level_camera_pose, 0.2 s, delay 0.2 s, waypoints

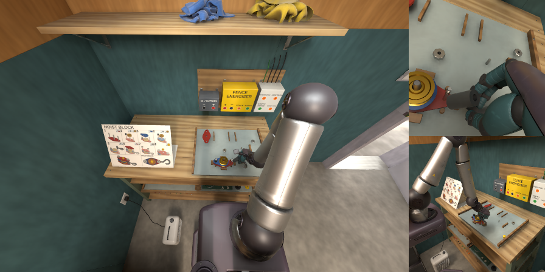R 218 752 414, -23 97 -2, 27 8 96, 6, tips 14 35 124, 24 56 125, 6 57 125, -10 42 56, -22 42 51. Base. Camera 864, 0 78 63, 100 0 0
R555688353477597498527508596006t500500500i500500500m500500500r500500500l500500500 B500500500

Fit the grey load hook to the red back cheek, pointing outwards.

R552684359493600495509505599000t504521492i498489495m499491496r500501499
